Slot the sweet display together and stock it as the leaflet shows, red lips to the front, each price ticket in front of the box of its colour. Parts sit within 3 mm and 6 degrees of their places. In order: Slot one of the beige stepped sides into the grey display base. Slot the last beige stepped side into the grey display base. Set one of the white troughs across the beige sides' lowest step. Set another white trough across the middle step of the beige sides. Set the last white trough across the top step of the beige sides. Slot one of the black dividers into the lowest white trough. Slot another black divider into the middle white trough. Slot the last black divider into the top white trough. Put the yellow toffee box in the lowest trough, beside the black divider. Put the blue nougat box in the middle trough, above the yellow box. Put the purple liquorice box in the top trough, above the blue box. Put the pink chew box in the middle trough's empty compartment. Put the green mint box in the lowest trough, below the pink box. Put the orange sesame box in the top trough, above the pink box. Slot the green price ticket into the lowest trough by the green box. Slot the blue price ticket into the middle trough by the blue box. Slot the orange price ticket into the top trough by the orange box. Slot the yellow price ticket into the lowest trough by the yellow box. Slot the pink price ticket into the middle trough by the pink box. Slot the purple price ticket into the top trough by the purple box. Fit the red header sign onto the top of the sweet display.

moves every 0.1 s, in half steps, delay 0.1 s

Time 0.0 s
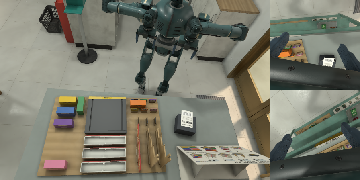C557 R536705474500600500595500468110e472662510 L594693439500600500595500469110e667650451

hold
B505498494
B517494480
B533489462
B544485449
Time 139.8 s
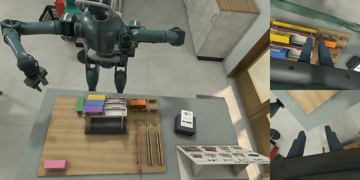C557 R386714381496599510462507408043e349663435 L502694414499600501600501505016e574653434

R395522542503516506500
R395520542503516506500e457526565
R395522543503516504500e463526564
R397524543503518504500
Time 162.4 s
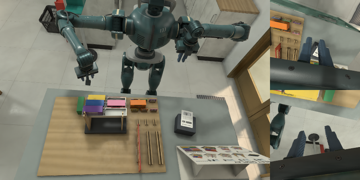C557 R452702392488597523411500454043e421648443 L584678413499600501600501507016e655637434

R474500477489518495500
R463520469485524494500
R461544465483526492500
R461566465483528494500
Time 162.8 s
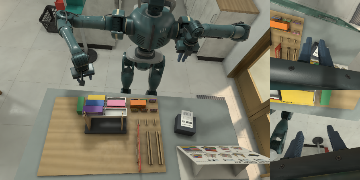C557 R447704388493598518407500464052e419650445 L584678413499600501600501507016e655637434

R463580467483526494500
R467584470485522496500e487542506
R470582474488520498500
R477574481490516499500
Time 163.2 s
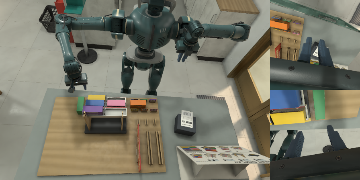C557 R440719381499600507402501482052e416657447 L584678413499600501600501507016e655637434

R484562486492510499500
R490550489494506499500
R493538493494506499500e496522501
R495522497e496516503
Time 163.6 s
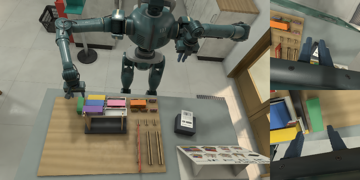C557 R436733377500600502400501491052e415662446 L584678413499600501600501507016e655637434

Re498510500
hold
hold
R500508500
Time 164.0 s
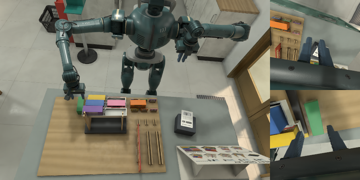C557 R435735377501600500400501492052e415665447 L584678413499600501600501507016e655637434

R500518502
R498532502
R500544500
R500562500
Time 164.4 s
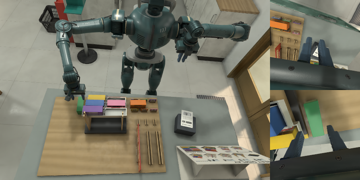C557 R435739377501600500400501492052e415666446 L584678413499600501600501507016e655637434

R500574500
R500566500
R500548500
R500530500
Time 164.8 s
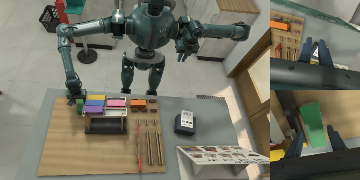C557 R435753377501600500400501492052e416670443 L584678413499600501600501507016e655637434

R500518500
hold
R500502500
R500500500500500502460
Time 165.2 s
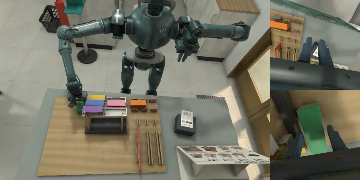C557 R435757377501600500400501492052e417671442 L584678413499600501600501507016e655637434

R500500500500500500460
R500500500500500500460
R500500500500500500460
R500500500500500500490
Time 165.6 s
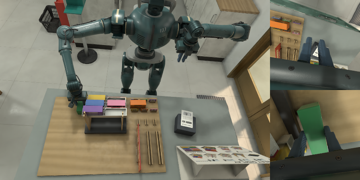C557 R435757377500600500400500492039e417671442 L584678413499600501600501507016e655637434

R500500500500500500490
R500500500500500500490
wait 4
R500482500e500486502
R500462500
R502438500
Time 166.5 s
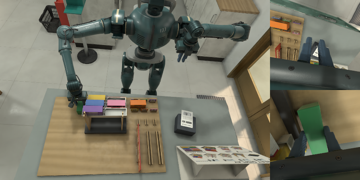C557 R435756377500600500400500492038e417670442 L584678413499600501600501507016e655637434

R502422502500498500500
R506404501500496500500
R512392500502492500500
R514386502502490500500
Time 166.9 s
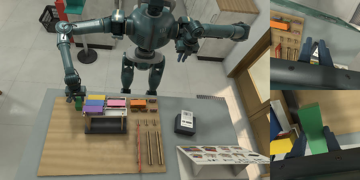C557 R436740377500600500400500491038e415666446 L584678413499600501600501507016e655637434

R516388502500488500500
R521394503500484500500e504468501
R529406504502478500500e509466493
R549438505502464500500e510474488
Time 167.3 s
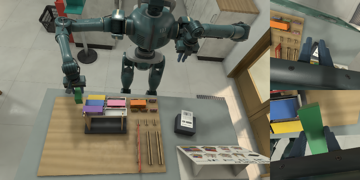C557 R439717378500600500402500482038e415660448 L584678413499600501600500507016e655637434

R568472508500450500500e512484482
R578492509500442500500e513488478
R580498511500440500500e515488476
R580500511502440498500
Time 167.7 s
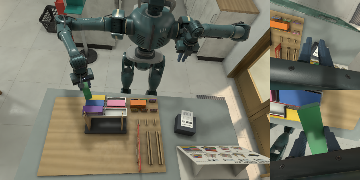C557 R452709379500600500413500451038e417656445 L584678413499600501600501507016e655637434

R580500511502440498500
R578500511500440498500
R578500511500440500500
R578502511500440500500
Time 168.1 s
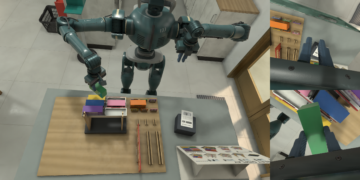C557 R468709381500600501443501418038e421654439 L584678413499600501600500507016e655637434

R580508511502440500500e533486461
R580522511502442498500e534492459
R574538509502444498500e534500459
R556564508500458498500
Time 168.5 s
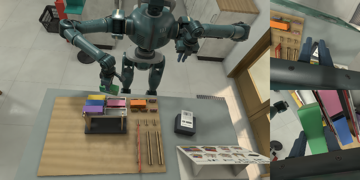C557 R485711384500600502483502401038e428652430 L584678413499600501600500507016e655637434

R533582503500474500500
R514584502500488500500
R504574501
R500558502
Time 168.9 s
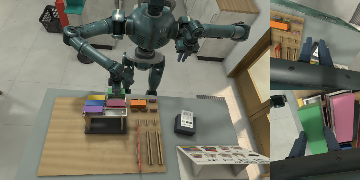C557 R493726384500600502505502400038e433657423 L584678413499600501600501507016e655637434

R498542502
R500522500
hold
hold
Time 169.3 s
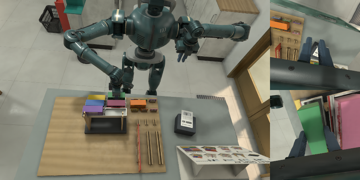C557 R493736385500600502505502400038e433661422 L584678413499600501600501507016e655637434

hold
R499500496498500500500
R499502494
R499506496498498500500
R500508498
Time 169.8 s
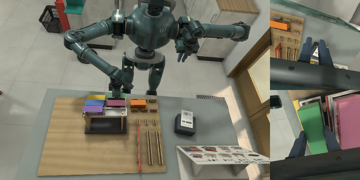C557 R493736384500600501505501400038e433661422 L584678413499600501600501507016e655637434

R500508500
R500508500
R500512500
R500516500
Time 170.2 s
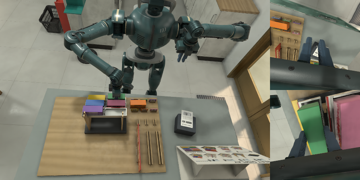C557 R493738384500600500506500400038e433662422 L584678413499600501600501507016e655637434

R500520502
R500520500
R500516500
R500510500
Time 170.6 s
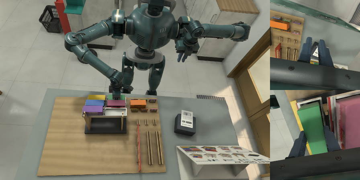C557 R493742384500600500506500400038e433664421 L584678413499600501600501507016e655637434

hold
hold
hold
hold
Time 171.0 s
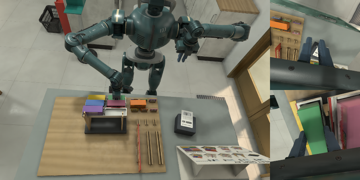C557 R493743384500600500506500400038e433665421 L584678413499600501600501507016e655637434

hold
R500500500500500500510
R500500500500500500505
hold
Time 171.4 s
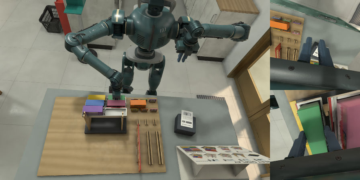C557 R493743384500600500506500400044e433665421 L584678413499600501600501507016e655637434

hold
R500496500
R500476500e499482504
R500452500
R500428500
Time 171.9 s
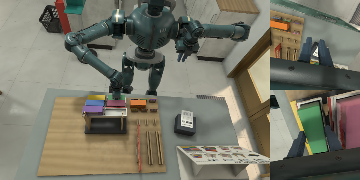C557 R493741384500600500506500400043e433663421 L584678413499600501600501507016e655637434

R506414499
R530418500501500506500
R559436502500500512509
R585468504499500518500e587460445
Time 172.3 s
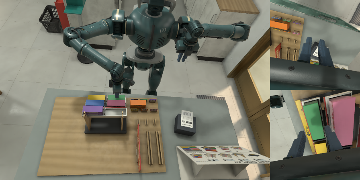C557 R495725384499600500506500400043e434656422 L584678413499600501600500507016e655637434

R596498504499500520500e604472438
R585538504499500518500e601498443
R567570502500498514500e586522453
R555588502499498510500
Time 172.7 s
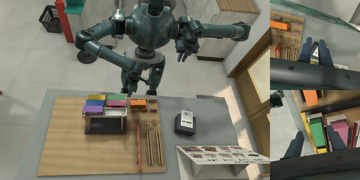C557 R513723384485599499506500400052e454651410 L584678413499600501600501507016e655637434

R551590503499500510500
R547582503499500508500
R541568502499500506500
R530554500499498504500
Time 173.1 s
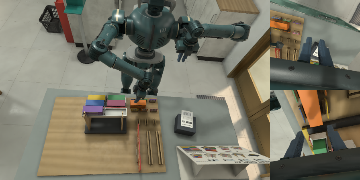C557 R524742385477597500507501400052e470660403 L584678413499600501600500507016e655637434

R522540501499498504500
R512522500
hold
R500500500
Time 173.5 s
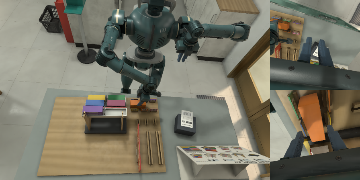C557 R529750385474596499507501400052e478666401 L584678413499600501600501507016e655637434

hold
R500502500
R500508500500502498500
R500518500
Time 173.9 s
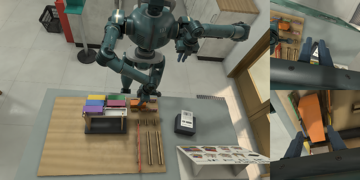C557 R529750385474597498507500400052e478666401 L584678413499600501600501507016e655637434

R500526498
R500530498
R500522500
R500512502
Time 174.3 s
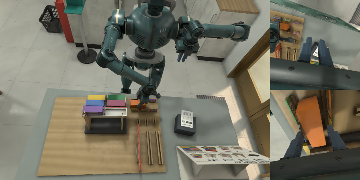C557 R529755384475597499506500400052e479669400 L584678413499600501600501507016e655637434

hold
hold
R500500500500500500460
R500500500502500500460
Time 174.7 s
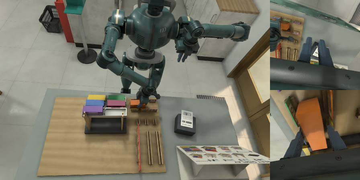C557 R529757385475597499506500400052e479670400 L584678413499600501600501507016e655637434

R500500500500500500460
R500500500500500500460
R500500500500500500490
R500500500500500500490
R500500500500500500490
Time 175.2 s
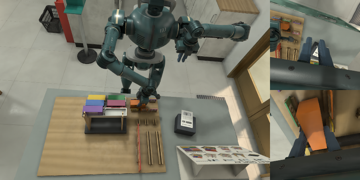C557 R529757385475597499507501400038e479670400 L584678413499600501600501507016e655637434

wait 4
R500484500
R500464498
R497438496
R493422493
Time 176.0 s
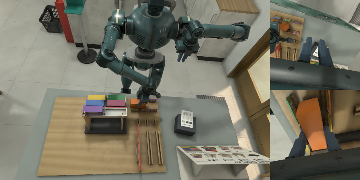C557 R529752384475597499507501400038e478668401 L584678413499600501600501507016e655637434

R488404488
R484396484e474436516
R481390483
R481390481
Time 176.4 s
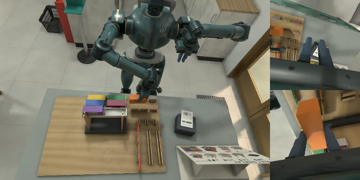C557 R527732382475597499507501400038e473657403 L584678413499600501600501507016e655637434

R479392479
R474398475500502500500
R456416460
R439434442
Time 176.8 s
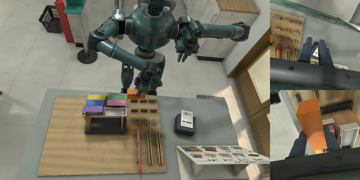C557 R522709377475597499506500400038e469646407 L584678413499600501600501507016e655637434

R427446432
R425450430500502500500
R425454430
R427464432
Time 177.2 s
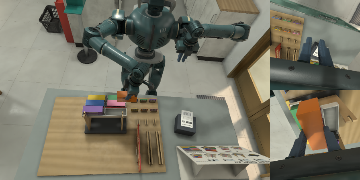C557 R507698363476597500505501400038e462644410 L584678413499600501600501507016e655637434

R439494440500500500500
R453530456
R474556475
R491564491e491522495
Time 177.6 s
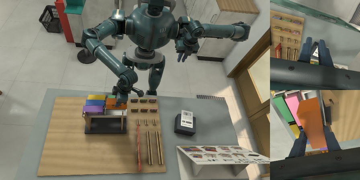C557 R495699352476597500505502400038e461646409 L584678413499600501600501507016e655637434

R502558500
R502542502
R500524502
R500506500
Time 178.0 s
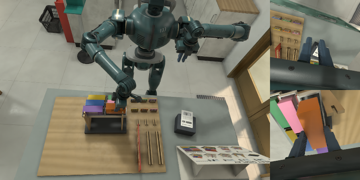C557 R495710352476597500505501400038e460651408 L584678413499600501600501507016e655637434

hold
hold
R502500498498500498500
R501500496
hold
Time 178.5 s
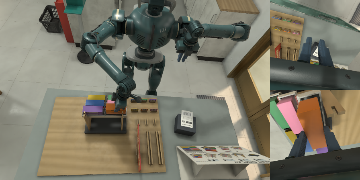C557 R495710352477597500505501400038e459651408 L584678413499600501600501507016e655637434

hold
R500504500
R500508500
R500512500
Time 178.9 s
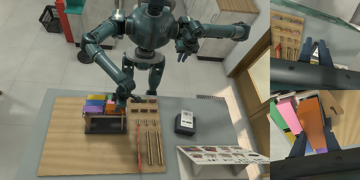C557 R495711351477597499505500400038e459651408 L584678413499600501600501507016e655637434

R500514500
R500520500
R500522500
R500516500
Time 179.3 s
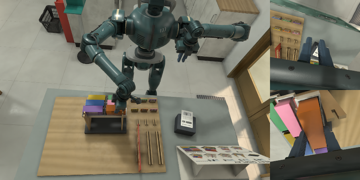C557 R495714351477597499505500400038e459653408 L584678413499600501600501507016e655637434

R500508500498500500500
R500504500
hold
hold
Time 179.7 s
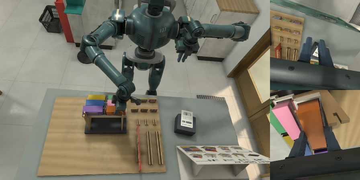C557 R495717351477597498505500400038e459654407 L584678413499600501600501507016e655637434

R500500500500500500510
R500500500500500500505
hold
hold
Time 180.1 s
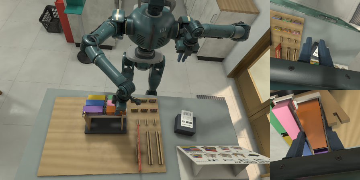C557 R495717351477597498505500400043e459654407 L584678413499600501600501507016e655637434

R500488500
R500464500
R507440505502494498500
R516424516504484497500
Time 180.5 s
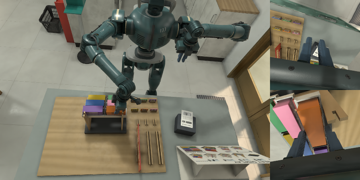C557 R495713351477597498505500400043e459653408 L584678413499600501600501507016e655637434

R531442532506470497513
R547478548507454495500
R559518556509442493500
R561544560509440493500e494510499
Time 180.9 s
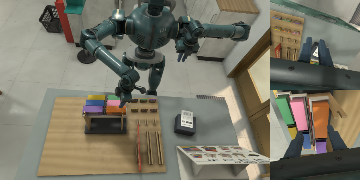C557 R501703357480598497526503403056e458648410 L584678413499600501600501507016e655637434

R561562560509440493500
R559572560507440493500
R559580558505442493500
R557584556505444493500
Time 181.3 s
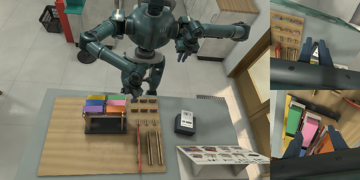C557 R514714370486599495565505424056e457652409 L584678413499600501600501507016e655637434

R556586554505446495500
R554588555503446495500
R554586553501446494500
R554584553501446494500e530538486
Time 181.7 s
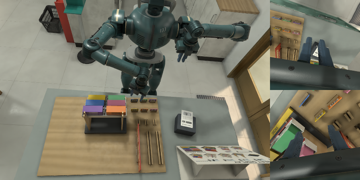C557 R525732381492599494590505456056e461661405 L584678413499600501600501507016e655637434

R550580549499450496500
R545570544499456496500
R537556535499464496500
R526546529500472498500
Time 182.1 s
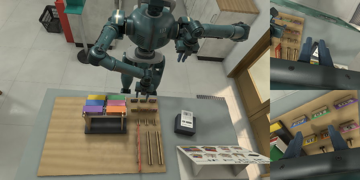C557 R536749391498600492600502491056e468669402 L584678413499600501600501507016e655637434

R517530518500482498500
R507514507
hold
hold
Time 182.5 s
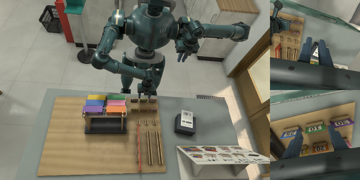C557 R540756395500600492600500506056e471673401 L584678413499600501600501507016e655637434

hold
R500508500498500500500
R500518500
R500528500
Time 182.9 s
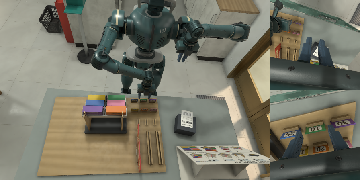C557 R540757395500600491600500506056e471673401 L584678413499600501600501507016e655637434

R500532498
R500526500
R500514500
R500504500
